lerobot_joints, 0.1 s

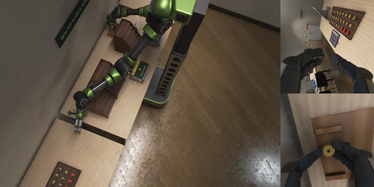R joints -12 9 66 -14 -36 -158, 558 -134 23, 0 0 -100, -100 2 0, 17, tips 0 -16 145, 12 17 146, -12 18 146. L joints 59 39 55 -18 -71 47, 358 924 300, -19 91 -37, 13 -35 -93, 18, tips 0 18 146, 12 -17 147, -12 -17 147. Torso joints 836. Base. Camera -12 1059 1723, 5 -35 -94, -94 -33 7
{"right_j1.pos": -12.0, "right_j2.pos": 8.7, "right_j3.pos": 66.2, "right_j4.pos": -13.9, "right_j5.pos": -36.4, "right_j6.pos": -158.5, "right_grip.pos": 13, "right_thumb_x.pos": 0.0, "right_thumb_y.pos": -16.4, "right_thumb_z.pos": 144.9, "right_index_x.pos": 11.5, "right_index_y.pos": 17.4, "right_index_z.pos": 146.5, "right_middle_x.pos": -11.5, "right_middle_y.pos": 17.7, "right_middle_z.pos": 146.3, "left_j1.pos": 59.4, "left_j2.pos": 38.6, "left_j3.pos": 54.9, "left_j4.pos": -17.9, "left_j5.pos": -71.3, "left_j6.pos": 46.9, "left_grip.pos": 14, "left_thumb_x.pos": 0.0, "left_thumb_y.pos": 17.8, "left_thumb_z.pos": 145.8, "left_index_x.pos": 11.5, "left_index_y.pos": -17.0, "left_index_z.pos": 146.9, "left_middle_x.pos": -11.5, "left_middle_y.pos": -17.2, "left_middle_z.pos": 146.7, "t1.pos": 835.7, "forward.pos": 0.0, "left.pos": 0.0, "turn_left.pos": 0.0}

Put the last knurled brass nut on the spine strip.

{"right_j1.pos": -12.0, "right_j2.pos": 8.7, "right_j3.pos": 66.2, "right_j4.pos": -14.0, "right_j5.pos": -36.4, "right_j6.pos": -158.5, "right_grip.pos": 2, "right_thumb_x.pos": 0.0, "right_thumb_y.pos": -8.6, "right_thumb_z.pos": 142.0, "right_index_x.pos": 11.5, "right_index_y.pos": 10.3, "right_index_z.pos": 144.2, "right_middle_x.pos": -11.5, "right_middle_y.pos": 11.5, "right_middle_z.pos": 144.4, "left_j1.pos": 59.4, "left_j2.pos": 38.6, "left_j3.pos": 54.9, "left_j4.pos": -17.9, "left_j5.pos": -71.3, "left_j6.pos": 46.9, "left_grip.pos": 14, "left_thumb_x.pos": 0.0, "left_thumb_y.pos": 17.9, "left_thumb_z.pos": 146.0, "left_index_x.pos": 11.5, "left_index_y.pos": -17.4, "left_index_z.pos": 146.5, "left_middle_x.pos": -11.5, "left_middle_y.pos": -17.1, "left_middle_z.pos": 146.7, "t1.pos": 835.7, "forward.pos": -0.1, "left.pos": 0.0, "turn_left.pos": 0.0}
